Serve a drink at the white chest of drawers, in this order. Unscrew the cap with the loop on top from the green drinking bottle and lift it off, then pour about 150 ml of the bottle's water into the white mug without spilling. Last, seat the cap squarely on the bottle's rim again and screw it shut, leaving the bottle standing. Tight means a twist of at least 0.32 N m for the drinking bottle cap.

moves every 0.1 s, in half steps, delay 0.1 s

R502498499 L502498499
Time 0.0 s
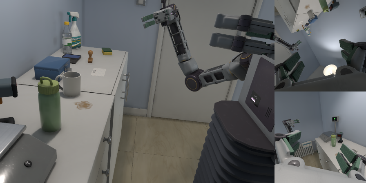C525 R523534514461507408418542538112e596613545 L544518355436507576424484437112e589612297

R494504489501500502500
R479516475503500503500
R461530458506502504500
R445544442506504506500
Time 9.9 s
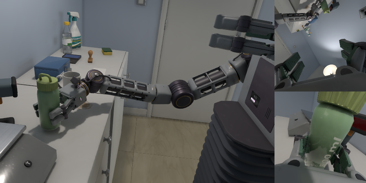C525 R434606412448521418416500554066e561608484 L544518354436507577423485437112e589612297

R503484503
hold
hold
R507488502499498503500 L485502518490500503500
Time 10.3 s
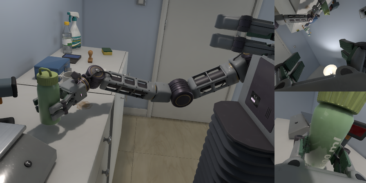C525 R434602412448521418416500554066e561608485 L544518354436507576424485437112e589612297

R514482504499494503500 L463510535480502504500
R523482505500490500500 L445516552472504505500
R529484505500488500500 L434518562466504507500
R531486505500488500500 L432520562464504505500e476440478
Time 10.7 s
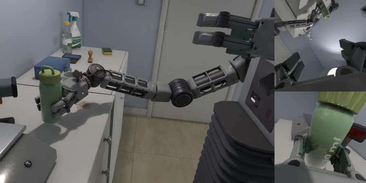C525 R437600412451521415414500550066e561608486 L536520361437516576423475442112e588607294

R529488505500488500500 L438520556465506503500
R529488505500490500500 L443520552467506502500
R528492503500490500500e501504497 L445520550467508502500e448450515
R528492503500490500500 L445518552466508500500e435456532
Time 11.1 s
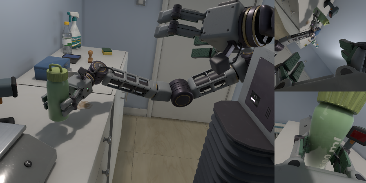C525 R443598413458521412410500543066e562609488 L521525373440534573421459454112e583593290

R527492504500490500500 L446518553466510499500e436454536
R527490506500490500500 L445518552463510497500e436450542
R529490505500488500500 L444520554461512496500
R531492505500488500500 L439522558460514494500
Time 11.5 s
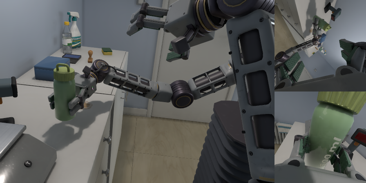C525 R448597413465521409407500536066e563611489 L509530384446553566418450472112e569582297

R533492506500488500500 L434526562457518491500
R535494505500486500500 L431530565452520488500
R533494506500486500500 L434528562453522486500
R531492505500488500500 L441526557457520485500
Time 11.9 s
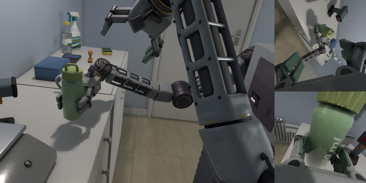C525 R455597414473521406404500527066e564612491 L493537396459575551412452500112e554569313

R531494505500488500500 L447526551460520486500e469428578
R528494503500490500500 L455524544464518486500e480420568
R527494504500490500500 L462522538470516487500e486428568
R527496504500492500500 L465522535472516486500e491432575
